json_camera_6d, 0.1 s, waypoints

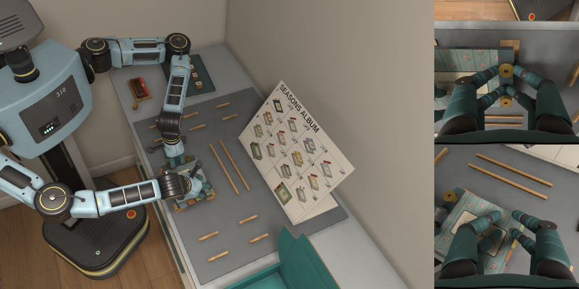R -56 139 1227, 37 8 93, 79 50 -35, 17, tips 19 -16 131, 19 17 131, -19 16 131, -19 -16 131. L -157 64 1296, -3 62 79, -42 -72 55, 19, tips 20 17 131, 19 -18 131, -19 -8 128, -19 7 128. Base. Camera 1132, 4 -61 -79
{"right": {"position": [-0.056, 0.139, 1.227], "rotation": [0.493, -0.861, -0.122, 0.789, 0.502, -0.354], "gripper": 0.017, "thumb": [0.019, -0.016, 0.131], "index": [0.019, 0.017, 0.131], "middle": [-0.019, 0.016, 0.131], "ring": [-0.019, -0.016, 0.131]}, "left": {"position": [-0.157, 0.064, 1.296], "rotation": [-0.906, 0.313, -0.284, -0.421, -0.722, 0.549], "gripper": 0.019, "thumb": [0.020, 0.017, 0.131], "index": [0.019, -0.018, 0.131], "middle": [-0.019, -0.008, 0.128], "ring": [-0.019, 0.007, 0.128]}, "base": [0.000, 0.000, 0.000]}

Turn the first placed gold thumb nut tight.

{"right": {"position": [-0.056, 0.144, 1.232], "rotation": [0.502, -0.857, -0.120, 0.785, 0.509, -0.354], "gripper": 0.017, "thumb": [0.019, -0.016, 0.130], "index": [0.019, 0.016, 0.132], "middle": [-0.019, 0.019, 0.133], "ring": [-0.019, -0.017, 0.132]}, "left": {"position": [-0.155, 0.065, 1.295], "rotation": [-0.947, 0.230, -0.223, -0.318, -0.753, 0.577], "gripper": 0.004, "thumb": [0.018, 0.008, 0.128], "index": [0.022, -0.002, 0.125], "middle": [-0.019, -0.004, 0.127], "ring": [-0.019, 0.004, 0.126]}, "base": [-0.001, 0.000, 0.000]}
